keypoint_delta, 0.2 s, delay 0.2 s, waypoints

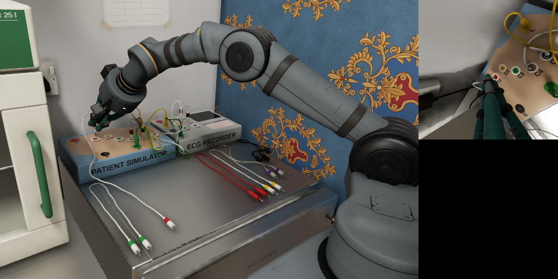R -295 343 836, -57 70 42, 80 36 48, 13. Camera 451, 2 41 91, 100 -5 0

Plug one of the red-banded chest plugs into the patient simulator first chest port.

R500511500508501507488493495
